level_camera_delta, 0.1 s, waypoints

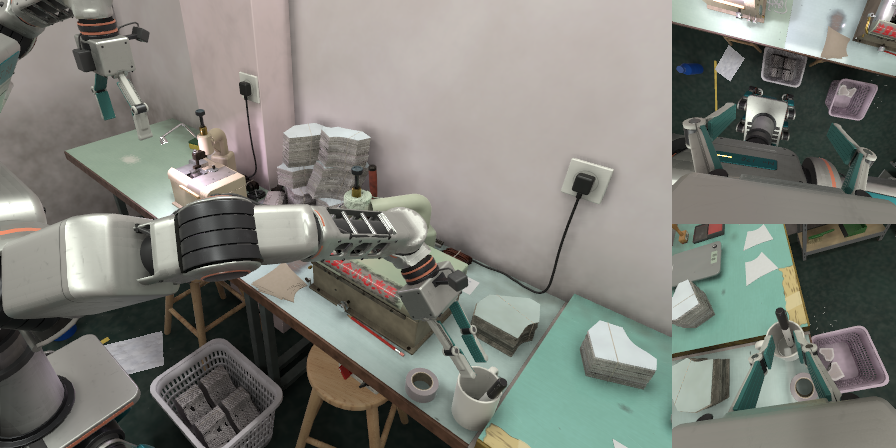R 245 654 515, 50 75 -43, -67 2 -74, 34. L -429 353 857, 0 100 0, 74 0 -67, 144. Camera 796, 0 57 82, 100 0 0

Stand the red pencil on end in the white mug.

R471516536518500514482 L500500500
